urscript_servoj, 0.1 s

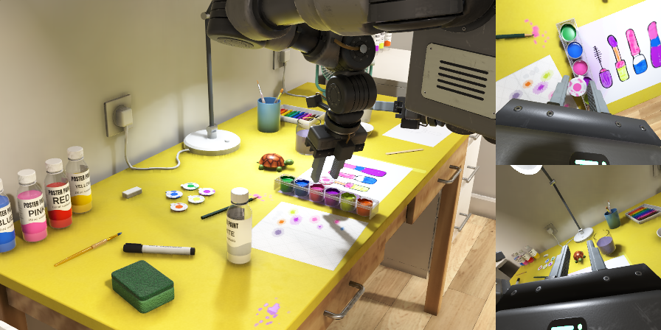R joints 35 49 -93 111 49 -16 -121, 537 -191 168, 89 46 -7, 42 -86 -29, 33. L joints 78 1 -111 101 -70 -36 -2, 459 8 73, 34 -7 -94, -20 -98 0, 35. Torso joints 771. Camera -398 806 591, 75 -53 -40, -57 -82 1
servoj([0.6084, 0.8504, -1.6258, 1.9352, 0.8539, -0.2766, -2.1199]) # right
rq_move(179) # right
servoj([1.3555, 0.0164, -1.9438, 1.7611, -1.2264, -0.6322, -0.0408]) # left
rq_move(174) # left
set_torso([0.771])

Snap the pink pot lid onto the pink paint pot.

servoj([1.3539, 0.0182, -1.9423, 1.7382, -1.2118, -0.6257, -0.0679]) # left
rq_move(197) # left
